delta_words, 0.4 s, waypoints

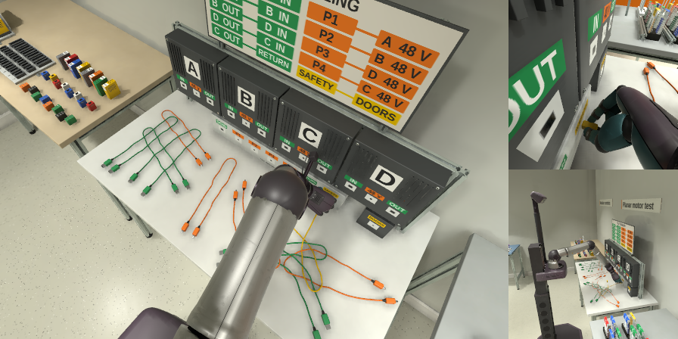R 276 908 497, 34 85 40, 77 0 -64, 0, tips 15 36 124, 16 58 126, 6 45 63, -10 43 56, -22 42 51. Base. Camera 1760, 2 83 56, 100 -3 0

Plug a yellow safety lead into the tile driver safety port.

R right 4 away 9 tipaway 0 open 1t504528487i506469485m500500500r500500500l500500500 B500500500
